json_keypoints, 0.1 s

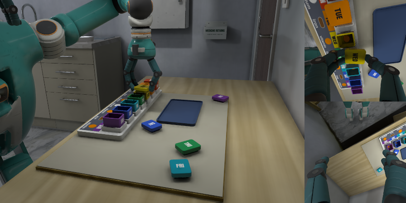R 370 -36 307, 0 0 -100, 0 100 0, 126, tips 0 -75 146, 12 74 147, -12 74 147. L 368 386 90, 0 -1 -100, 97 25 0, 43, tips 0 30 145, 12 -30 146, -12 -30 147. Base. Camera 923 -162 310, -65 69 -33, 73 68 -3
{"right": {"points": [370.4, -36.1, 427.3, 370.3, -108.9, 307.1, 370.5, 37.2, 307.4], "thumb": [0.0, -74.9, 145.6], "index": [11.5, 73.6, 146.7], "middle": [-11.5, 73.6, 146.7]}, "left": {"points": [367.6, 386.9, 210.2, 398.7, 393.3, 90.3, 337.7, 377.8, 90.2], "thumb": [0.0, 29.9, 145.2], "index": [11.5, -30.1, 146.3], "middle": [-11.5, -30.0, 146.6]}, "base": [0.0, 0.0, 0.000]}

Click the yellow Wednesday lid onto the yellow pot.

{"right": {"points": [370.4, -36.1, 427.3, 370.3, -109.0, 307.2, 370.6, 37.1, 307.3]}, "left": {"points": [338.1, 408.2, 210.2, 360.8, 417.0, 90.3, 317.2, 396.9, 90.2], "thumb": [0.0, 6.4, 137.6], "index": [11.5, -11.4, 141.5], "middle": [-11.5, -10.3, 141.6]}}
